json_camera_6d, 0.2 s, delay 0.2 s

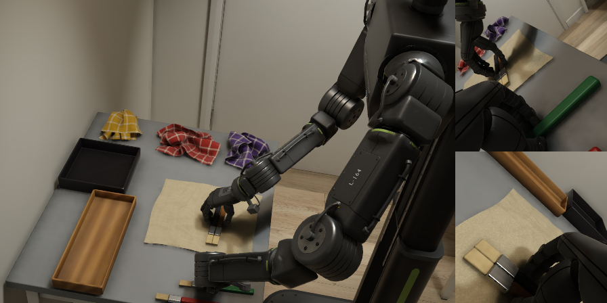R -28 184 1504, -10 77 63, -98 -19 7, 31, tips 13 17 105, 18 60 105, 3 60 105, -11 61 102, -23 62 92. L -28 320 1349, -10 77 63, -13 62 -78, 12, tips 13 -27 104, 18 -52 105, 3 -52 104, -11 -51 102, -23 -49 92. Base. Camera 1111, 11 -77 -63
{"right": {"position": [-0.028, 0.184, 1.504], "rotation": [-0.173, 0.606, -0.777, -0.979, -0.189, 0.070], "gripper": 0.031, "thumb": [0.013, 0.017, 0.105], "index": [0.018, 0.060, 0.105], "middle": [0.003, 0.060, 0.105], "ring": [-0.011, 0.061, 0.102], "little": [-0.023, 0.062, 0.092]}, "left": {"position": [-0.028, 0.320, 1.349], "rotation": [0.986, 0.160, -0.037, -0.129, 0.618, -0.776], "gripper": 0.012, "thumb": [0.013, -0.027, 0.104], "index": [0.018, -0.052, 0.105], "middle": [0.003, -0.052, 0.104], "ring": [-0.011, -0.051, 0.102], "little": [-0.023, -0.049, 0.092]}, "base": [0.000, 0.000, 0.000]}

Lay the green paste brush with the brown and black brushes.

{"right": {"position": [-0.028, 0.184, 1.504], "rotation": [-0.173, 0.606, -0.777, -0.979, -0.189, 0.071], "gripper": 0.035, "thumb": [0.013, 0.015, 0.104], "index": [0.018, 0.064, 0.106], "middle": [0.003, 0.065, 0.105], "ring": [-0.011, 0.064, 0.102], "little": [-0.023, 0.067, 0.092]}, "left": {"position": [-0.027, 0.316, 1.346], "rotation": [0.986, 0.160, -0.037, -0.129, 0.617, -0.776], "gripper": 0.000, "thumb": [0.014, -0.039, 0.100], "index": [0.017, -0.043, 0.102], "middle": [0.003, -0.050, 0.104], "ring": [-0.010, -0.048, 0.101], "little": [-0.023, -0.049, 0.092]}, "base": [0.000, 0.000, 0.000]}
